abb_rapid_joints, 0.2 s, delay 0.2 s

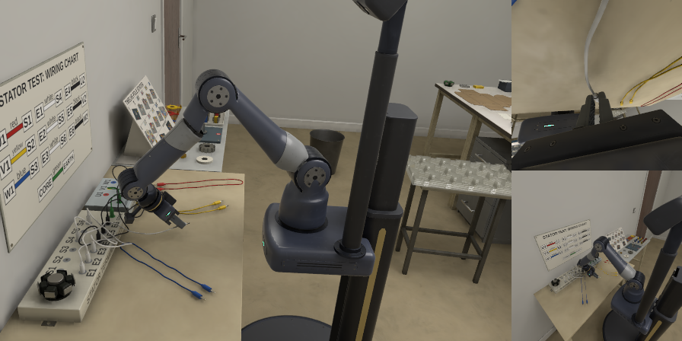R joints -13 55 80 -17 83 -18, 434 20 46, -51 -40 -76, 62 -78 0, 10. Torso joints 508. Base. Camera 274 1225 794, -4 -91 -42, -100 1 7
MoveAbsJ [-12.6,55.4,79.6,-16.5,83.0,-18.3], vmax, fine, tool0;
g_MoveTo 10.4;
Set_torso [508.2];
Set_base [0.0,0.0,0.0];

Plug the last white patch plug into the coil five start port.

MoveAbsJ [-3.2,42.1,83.3,1.2,69.3,-32.7], vmax, fine, tool0;
g_MoveTo 0.5;
Set_base [0.1,0.1,0.0];
